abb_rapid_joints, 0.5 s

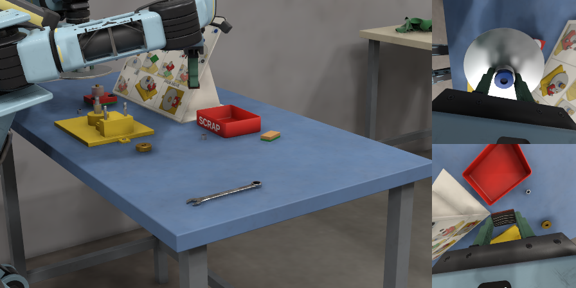R joints 129 24 -92 83 -80 93 -95, 561 -114 133, -1 0 -100, -45 -89 0, 47. L joints 126 54 -83 127 101 -98 -16, 399 223 133, 0 0 -100, 100 1 0, 44. Torso joints 382. Base. Camera -326 -1636 533, 50 81 -31, 84 -54 -2
T_ROB_R: MoveAbsJ [129.3,24.3,-92.4,83.2,-80.1,93.3,-94.5], vmax, fine, tool0;
T_ROB_R: g_MoveTo 46.9;
T_ROB_L: MoveAbsJ [126.0,54.4,-82.9,127.0,101.0,-97.8,-15.9], vmax, fine, tool0;
T_ROB_L: g_MoveTo 43.7;
Set_torso [382.4];
Set_base [0.0,0.0,0.0];

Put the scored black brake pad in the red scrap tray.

T_ROB_R: MoveAbsJ [124.6,20.2,-93.0,63.6,-85.0,91.9,-138.9], vmax, fine, tool0;
T_ROB_R: g_MoveTo 37.5;
T_ROB_L: MoveAbsJ [126.5,54.4,-82.5,127.0,101.7,-98.2,-15.8], vmax, fine, tool0;
T_ROB_L: g_MoveTo 33.7;
Set_base [-0.1,0.0,0.0];
